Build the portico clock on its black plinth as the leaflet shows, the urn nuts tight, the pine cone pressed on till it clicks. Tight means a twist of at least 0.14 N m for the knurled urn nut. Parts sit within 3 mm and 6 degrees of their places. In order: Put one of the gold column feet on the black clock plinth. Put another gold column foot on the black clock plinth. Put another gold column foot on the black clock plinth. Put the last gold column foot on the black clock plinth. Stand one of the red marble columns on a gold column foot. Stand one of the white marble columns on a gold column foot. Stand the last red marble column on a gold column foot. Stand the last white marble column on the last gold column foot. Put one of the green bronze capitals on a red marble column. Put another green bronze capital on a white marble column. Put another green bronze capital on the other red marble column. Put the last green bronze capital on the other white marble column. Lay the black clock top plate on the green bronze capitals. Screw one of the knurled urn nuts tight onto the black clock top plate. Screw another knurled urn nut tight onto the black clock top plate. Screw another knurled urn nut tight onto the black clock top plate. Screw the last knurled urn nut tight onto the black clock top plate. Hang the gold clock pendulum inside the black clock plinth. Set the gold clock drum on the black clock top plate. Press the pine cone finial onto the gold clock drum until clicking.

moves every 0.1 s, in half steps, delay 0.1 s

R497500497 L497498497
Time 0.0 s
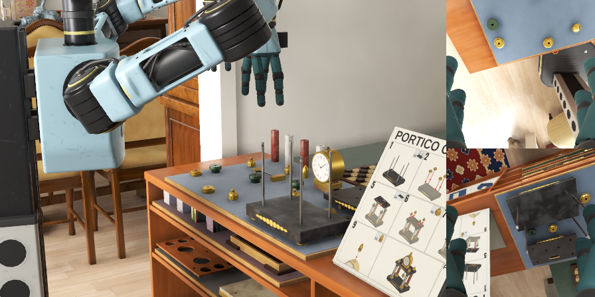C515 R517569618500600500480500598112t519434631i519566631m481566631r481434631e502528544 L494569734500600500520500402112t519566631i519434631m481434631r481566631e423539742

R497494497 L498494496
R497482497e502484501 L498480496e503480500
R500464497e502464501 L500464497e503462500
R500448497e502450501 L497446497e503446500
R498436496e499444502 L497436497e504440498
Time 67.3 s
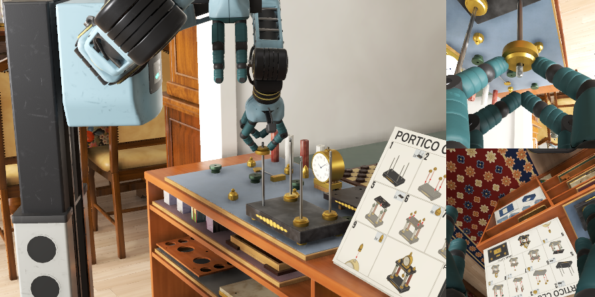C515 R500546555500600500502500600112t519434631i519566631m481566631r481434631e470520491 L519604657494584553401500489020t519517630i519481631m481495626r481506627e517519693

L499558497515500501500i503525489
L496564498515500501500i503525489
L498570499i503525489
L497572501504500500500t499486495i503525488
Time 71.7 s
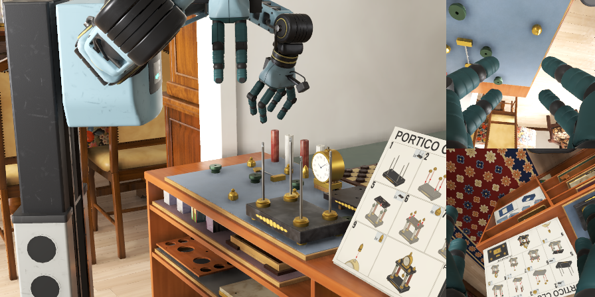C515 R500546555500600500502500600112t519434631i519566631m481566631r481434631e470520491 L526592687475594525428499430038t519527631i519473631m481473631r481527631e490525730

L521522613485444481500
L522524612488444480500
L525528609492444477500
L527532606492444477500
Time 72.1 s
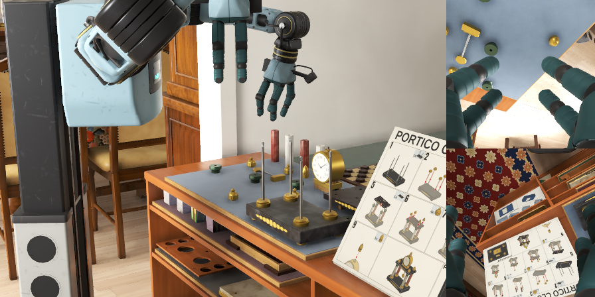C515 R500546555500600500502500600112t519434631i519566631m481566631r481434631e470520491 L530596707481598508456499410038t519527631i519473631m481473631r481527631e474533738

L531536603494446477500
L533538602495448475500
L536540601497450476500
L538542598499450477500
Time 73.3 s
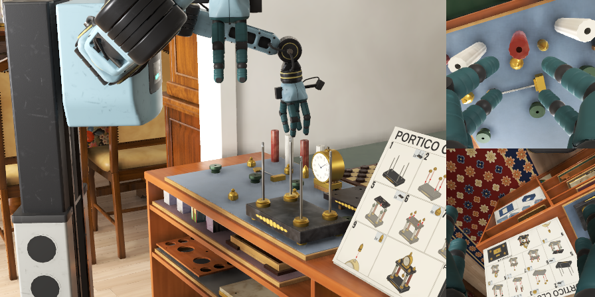C515 R501546555500600500502500600112t519434631i519566631m481566631r481434631e470520491 L549618746509600502523499403038t519527631i519473631m481473631r481527631e471538739

hold
L497500501
hold
hold
hold
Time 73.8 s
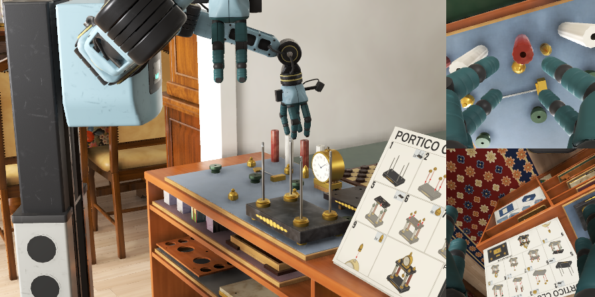C515 R501546555500600500502500600112t519434631i519566631m481566631r481434631e470520491 L549619747510599502523500403038t519527631i519473631m481473631r481527631e471538739

L499498497
L497498496
hold
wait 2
L498512499500512500500
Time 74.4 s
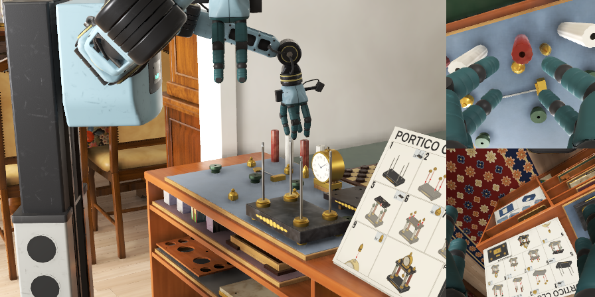C515 R500546555500600500502500600112t519434631i519566631m481566631r481434631e470520491 L549619746510599502523500403038t519527631i519473631m481473631r481527631e471538739

L500526500500524500500
L500536500500522500500
L500534500500514500500
L500528500
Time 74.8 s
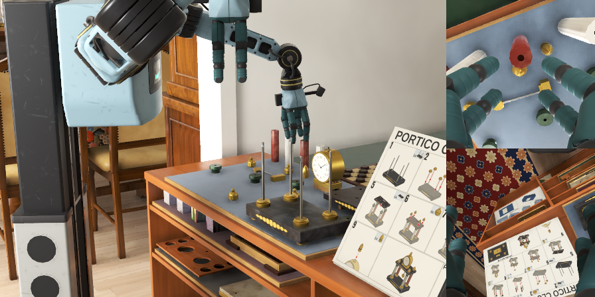C515 R501546555500600500502500600112t519434631i519566631m481566631r481434631e470520491 L549624746510599501513500401038t519527631i519473631m481473631r481527631e474539739

L500522500
hold
hold
L498500499
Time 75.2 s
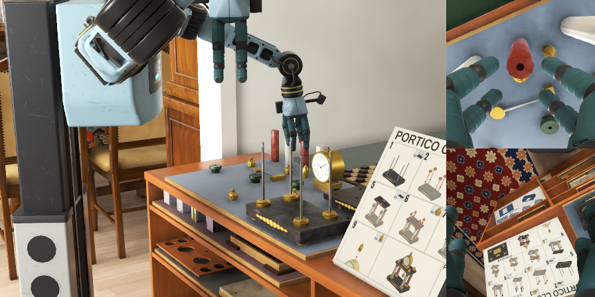C515 R501546555500600500502500600112t519434631i519566631m481566631r481434631e470520491 L550627747510599501511500401038t519527631i519473631m481473631r481527631e475539738

hold
hold
Lt500494500i500506500m500506500r500495500
Lt500488500i500512500m500512500r500489500
Lt500488500m500512500r500489500
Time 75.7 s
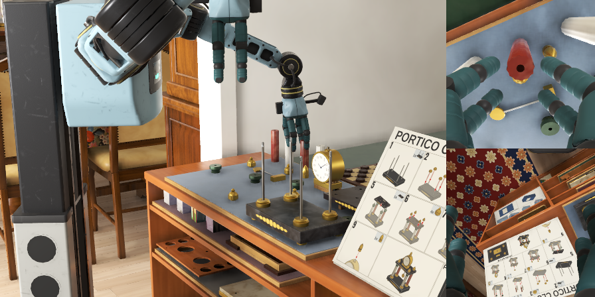C515 R501546555500600500502500600112t519434631i519566631m481566631r481434631e470520491 L550628747510599501511500401029t519522631i519477631m481477631r481523631e475539738

Lt500496499i500506499m500506499r500494499
Lt500487494i500521491m500521491r500479491
Lt500478489i500533482m500531482r500469483
Lt500475487i500536478m500533479r500467480
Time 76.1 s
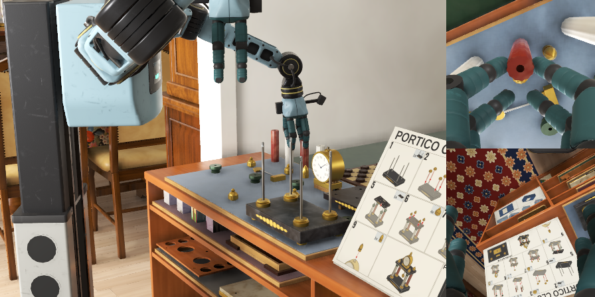C515 R501546555500600500502500600112t519434631i519566631m481566631r481434631e470520491 L550628747510599501511500401016t519515630i519483630m481495626r481506626e475539738

L498496499i500536478m500523484r500477484
L498492499i500535479m500522486r500478486
L496472498t500478489m500521486r500479486
L497450494i500534480m500521487r500480487
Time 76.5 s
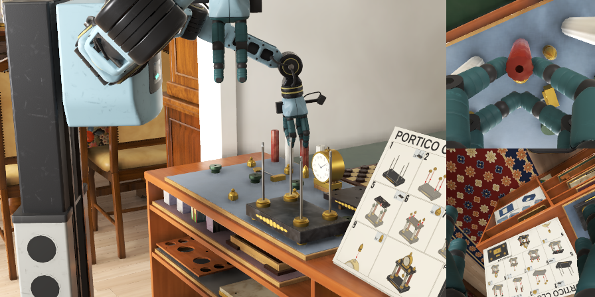C515 R501546555500600500502500600112t519434631i519566631m481566631r481434631e470520491 L549626747510599501511500401015t519515630i519483630m481495626r481505626e475539738

L498428478
L496420457t500479490i500533481m500520487
L498418428500498500500
L496420407
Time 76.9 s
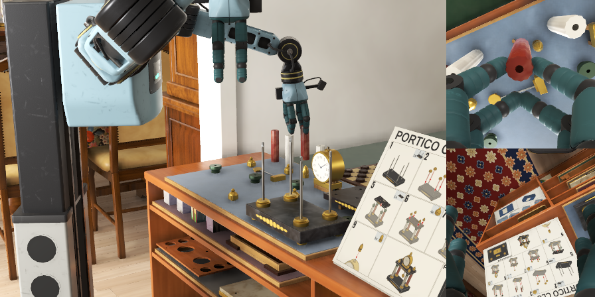C515 R500546555500600500502500600112t519434631i519566631m481566631r481434631e470520491 L549613741511599501511500401015t519515630i519483630m481495626r481505626e470538740

L494426392499496502500t500480490r500481488
L495432388499496502500
L495438384
L494440381500496500500
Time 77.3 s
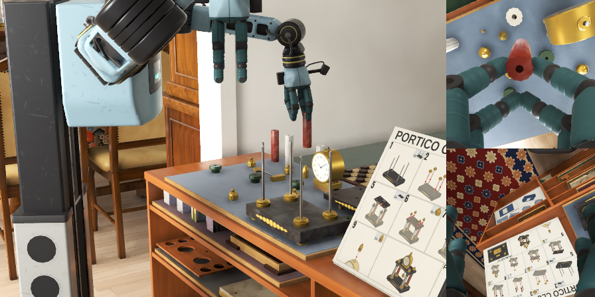C515 R501546555500600500502500600112t519434631i519566631m481566631r481434631e470520491 L549601722511599502514500401015t519515629i519483630m481495626r481505626e469536740

L493444378
L493446378499496502500e544474485
L493450378497496501500e552466480
L493450378497496501500
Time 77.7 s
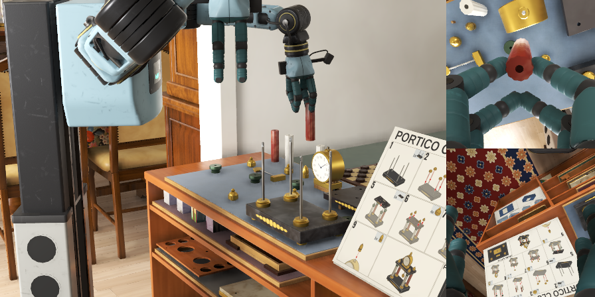C515 R501546555500600500502500600112t519434631i519566631m481566631r481434631e470520491 L548592700511599502516500401015t519515629i519483630m481495626r481505626e476532738

L492452375499496502500
L492454375499496502500
L493456374
L492458375497496501500
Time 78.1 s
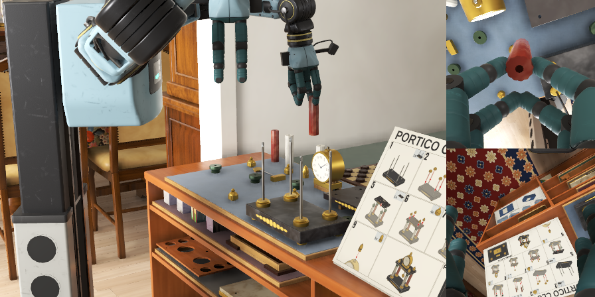C515 R501546555500600500502500600112t519434631i519566631m481566631r481434631e470520491 L548584679510599503518501402015t519515629i519483630m481495626r481505626e488526732

L491460373
L491462373498496499500e571458432
L491466373498496499500e570458422
L491468373e564458414
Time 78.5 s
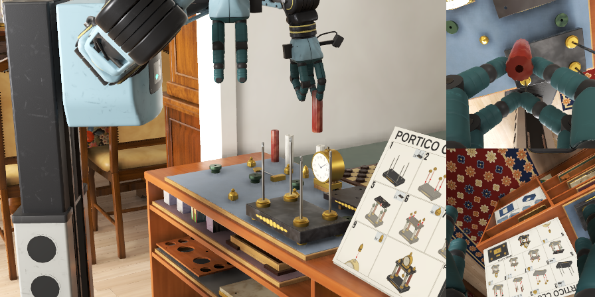C515 R501546555500600500502500600112t519434631i519566631m481566631r481434631e470520491 L547577657510599503521501402015t519515629i519483630m481495626r481505626e500519720

L492474375497496501500
L494480381
L493494394
L493506412
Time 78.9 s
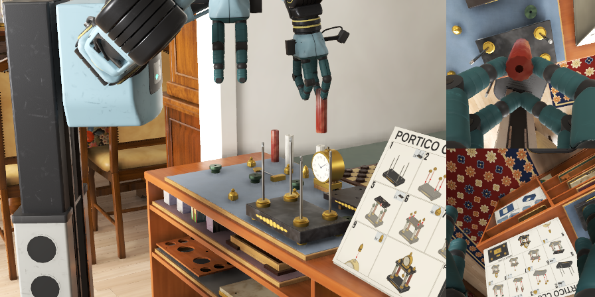C515 R501547555500600500502500600112t519434631i519566631m481566631r481434631e470520491 L546573636510599503523501403015t519515629i519483630m481495626r481505626e510514705

L495520438498498499500
L496530461
L496524482
L497512494
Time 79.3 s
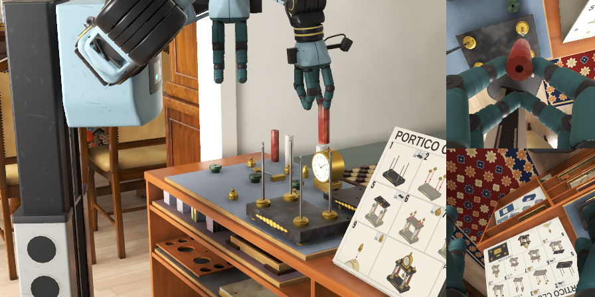C515 R501547554500600500502500600112t519434631i519566631m481566631r481434631e470520491 L546578627510599503523500403015t519515629i519483630m481495626r481505626e514515697

hold
hold
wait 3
L498500504t499480491i501534480
hold
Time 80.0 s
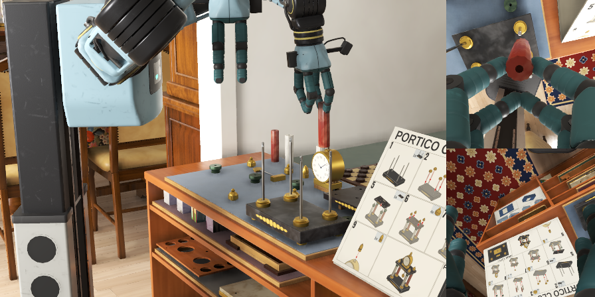C515 R501547555500600500502500600112t519434631i519566631m481566631r481434631e470520491 L546578627510599502523500403015t519515629i519483630m481495626r481505626e514515697

hold
L498498504
hold
hold
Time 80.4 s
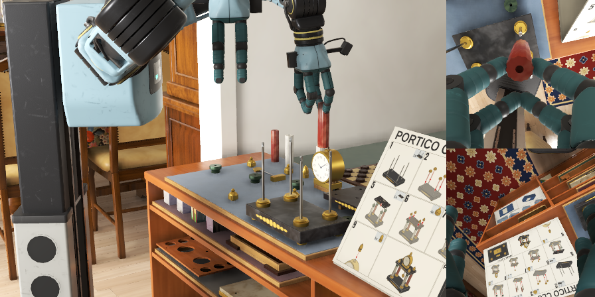C515 R501547555500600500502500600112t519434631i519566631m481566631r481434631e470520491 L546578627510599502523500403015t518515630i519483630m481495626r481505626e514515698

L505500503t501481491i500533480m500519488
L512502507
L519504508
L519506508
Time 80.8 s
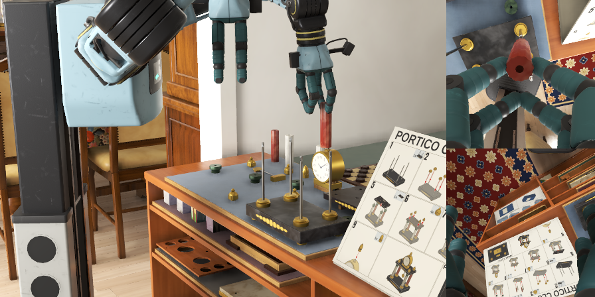C515 R500547555500600500502500600112t519434631i519566631m481566631r481434631e470520491 L548579628510599502524500403015t519515630i519484630m481495626r481505626e514516697

L512506507
L506506506
L501508503
L499508502
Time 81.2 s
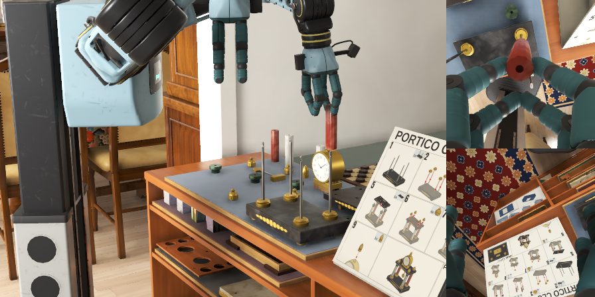C515 R501547555500600500502500600112t519434631i519566631m481566631r481434631e470520491 L550580628510599502523500403015t519515630i519484630m481495626r481505626e515517697

L497510501
L497510501
L497508501
hold
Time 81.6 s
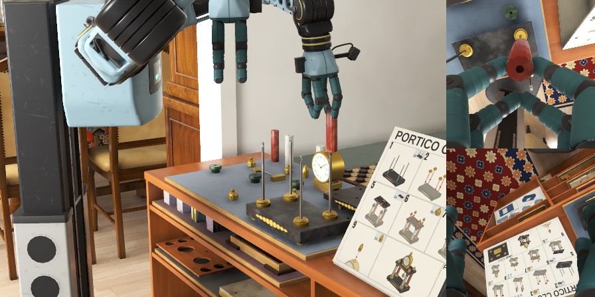C515 R500546555500600500502500600112t519434631i519566631m481566631r481434631e470520491 L550581628510599502523500403015t519515630i519484630m481495626r481505626e515517697

L498506504t499480491i501534480m500520487r500480488
hold
Lt499479490i501534479m500521486r500479487
L498504504
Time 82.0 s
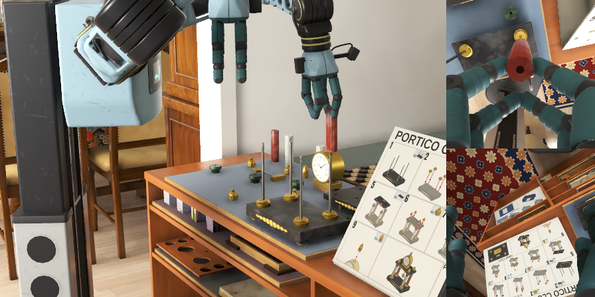C515 R500547555500600500502500600112t519434631i519566631m481566631r481434631e470520491 L550581628511599502523500403015t518515630i519484630m481495626r481505626e515517697

L496496503
L495488502
L489484499
L483482498
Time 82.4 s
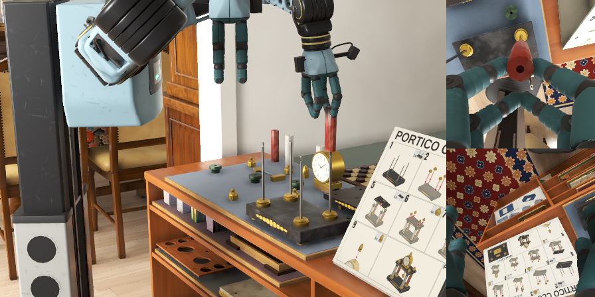C515 R501547555500600500502500600112t519434631i519566631m481566631r481434631e470520491 L549580628510599502523500403015t518515630i519484630m481495626r481505626e515517697

L477488497t501480491i500533480m500520487r500480487
L475492496
L481496497
hold
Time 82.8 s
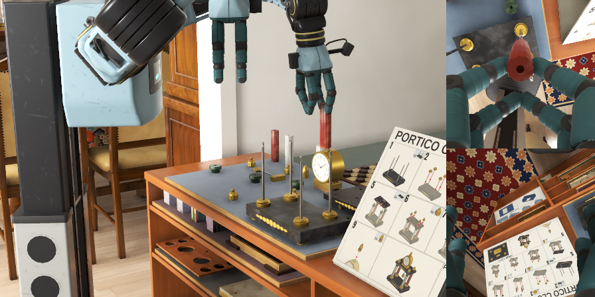C515 R500546555500600500502500600112t519434631i519566631m481566631r481434631e470520491 L546579627510599502523500403015t519515630i519484630m481495626r481505626e514516698

hold
hold
hold
L505500503
L512502504
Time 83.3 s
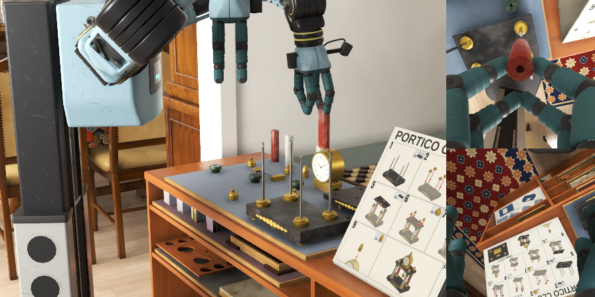C515 R500546555500600500502500600112t519434631i519566631m481566631r481434631e470520491 L546579627510599502523500403015t519515630i519484630m481495626r481505626e514516698

L515504506
L515506506
L511508506
L505508503
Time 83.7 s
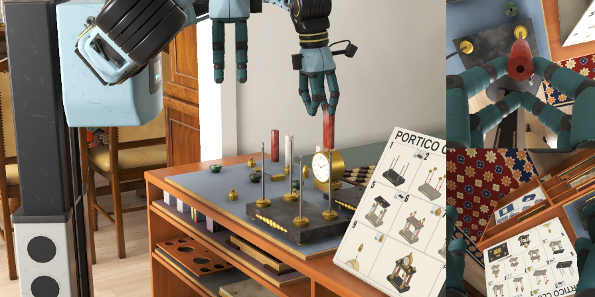C515 R501547555500600500502500600112t519434631i519566631m481566631r481434631e470520491 L549580628510600502523500403015t519515630i519484630m481495626r481505626e515517697

L501508503
L499508502
L499510502e501498498
L497510501
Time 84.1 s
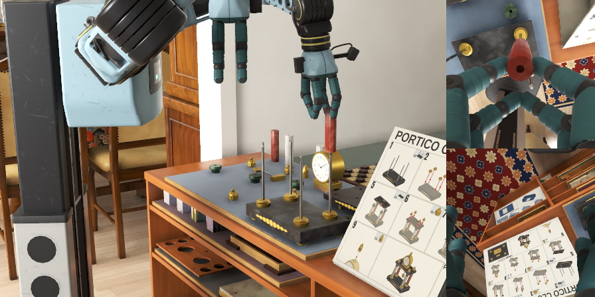C515 R500546555500600500502500600112t519434631i519566631m481566631r481434631e470520491 L549582628510599502523500403015t519515630i519484630m481495626r481505626e515517697

L496508503
hold
hold
hold
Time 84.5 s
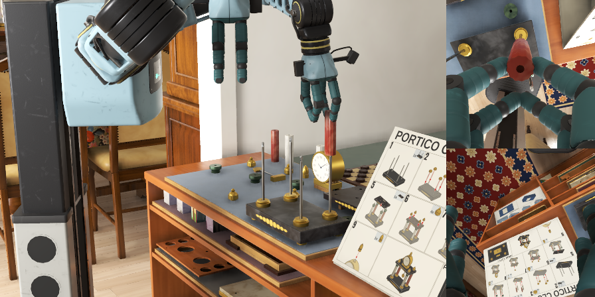C515 R501547555500600500502500600112t519434631i519566631m481566631r481434631e470520491 L549583628510599502523500403015t519515630i519484630m481495626r481505626e515517697

L499506502
L497514501
L497522501
L497526501
L497532501
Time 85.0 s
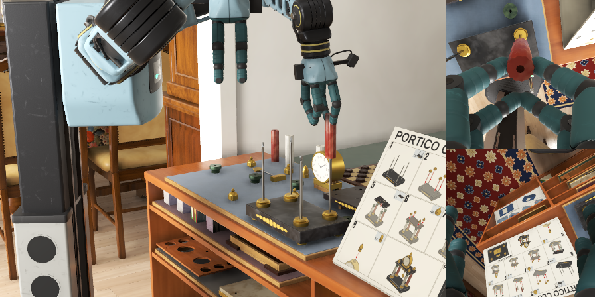C515 R501547555500600500502500600112t519434631i519566631m481566631r481434631e470520491 L549586628510599502524500403015t519515630i519484630m481495626r481505626e516519697

L497536501
L497538501
L497542501
L497546501
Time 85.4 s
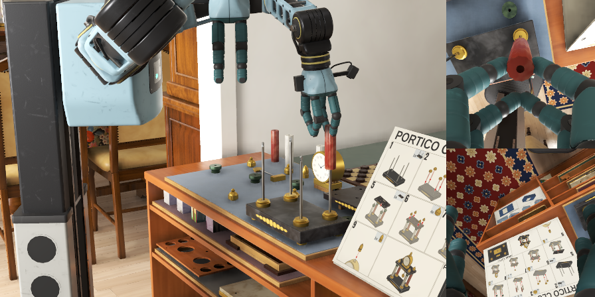C515 R501546555500600500502500600112t519434631i519566631m481566631r481434631e470520491 L549593628510599502523500403015t519515630i519484630m481495626r481505626e517522696

L497550501
L497554501
L497556501
L496558503
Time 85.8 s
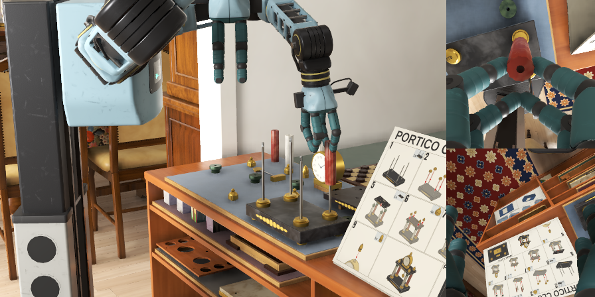C515 R501546555500600500502500600112t519434631i519566631m481566631r481434631e470520491 L549602628510600503524500403015t519515630i519484630m481495626r481505626e518526695

L497556501
L497550501
L497542501
L497532501
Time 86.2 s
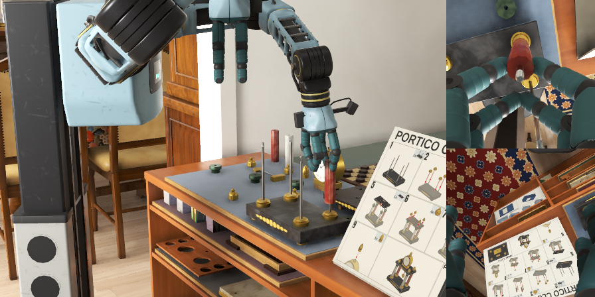C515 R501546555500600500502500600112t519434631i519566631m481566631r481434631e470520491 L549612628510600503524500403015t519515630i519484630m481495626r481505626e519531694

L497526501
hold
L497506501
hold
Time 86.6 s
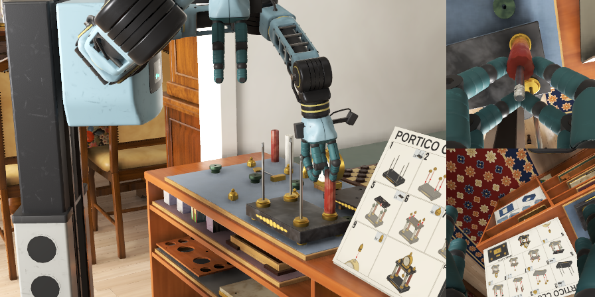C515 R500546555500600500502500600112t519434631i519566631m481566631r481434631e470520491 L549616628510599502524500403015t519515630i519484630m481495626r481505626e519532693

hold
Lt499485494i501526486m500515491r500485491
Lt500495498i500509496m500505497r500495497
Lt500501500i500499500m500499500r500501500
Lt500503500i500497500m500497500r500503500
Lt500505500i500496500m500495500r500505500
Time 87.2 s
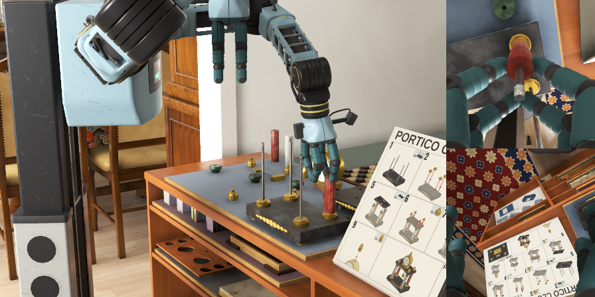C515 R500547555500600500502500600112t519434631i519566631m481566631r481434631e470520491 L549616628510599502524500403019t519517630i519482630m481493627r481507627e519533693

Lt500511501i500490501m500486503r500514503
Lt500509501i500490501m500484504r500516504
Li500494501m500485504r500514504
Lr500509502
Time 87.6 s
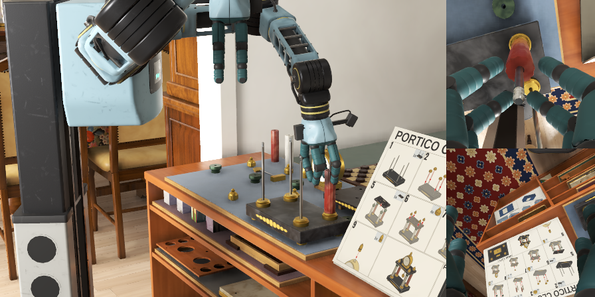C515 R501546555500600500502500600112t519434631i519566631m481566631r481434631e470520491 L549616628510599502523500403037t519526631i519473631m481481629r481519629e519533693

Lm500495501r500505501
L499494502m500497500
L498470504m500498500r500502500e497478501
L498438504
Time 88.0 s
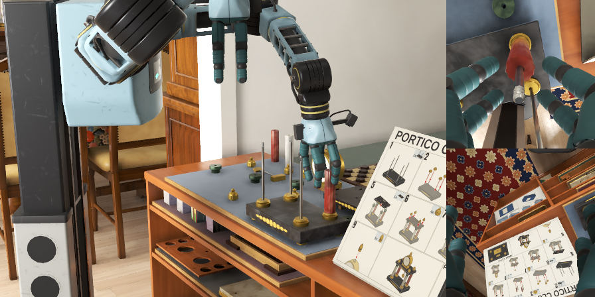C515 R501547555500600500502500600112t519434631i519566631m481566631r481434631e470520491 L549616628510599502523500403039t519527631i519473631m481474631r481526631e519532693

L498406508
L500388516
L502380530
L502382547
